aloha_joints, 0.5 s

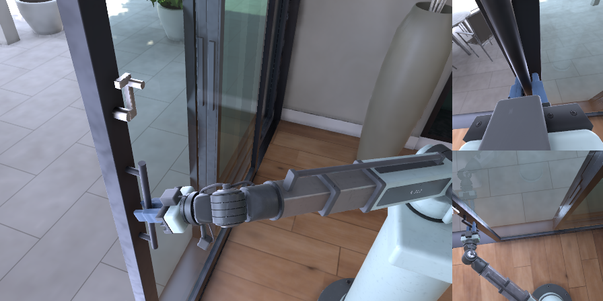R joints -44 102 110 110 -48 -55 54, 759 492 1052, 91 2 -42, 2 -100 0, 20. Camera 428 920 1657, 24 -73 -63, -94 -34 4
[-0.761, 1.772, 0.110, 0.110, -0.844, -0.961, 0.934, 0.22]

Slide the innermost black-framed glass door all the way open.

[-0.684, 1.786, 0.087, 0.087, -0.796, -0.929, 0.878, 0.00]
